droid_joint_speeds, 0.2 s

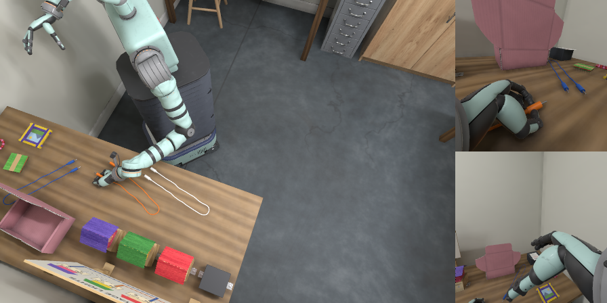R joints 131 58 -71 137 -142 78 -58, 354 68 442, 20 75 -63, 96 -4 26, 81, tips 13 -10 103, 18 89 104, 3 90 105. L joints -2 21 23 107 76 -64 40, 451 367 -1, 36 -67 -65, -88 -47 0, 3, tips 15 -27 90, 18 -48 91, 5 -38 61. Torso joints 223. Base. Camera 134 970 1210, -18 -34 -92, -89 46 0

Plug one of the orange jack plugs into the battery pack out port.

[0.00, 0.00, 0.00, 0.01, 0.00, 0.01, 0.00, 0.00, 0.000, 0.000, 0.000, 0.000, 0.000, 0.000, 0.000, 0.000, 0.000, -0.02, 0.04, 0.01, 0.10, 0.00, -0.05, 0.13, 1.00, 0.000, 0.000, 0.000, 0.000, 0.000, 0.000, -0.001, -0.006, -0.006, 0.000, 0.000, 0.000, 0.00]
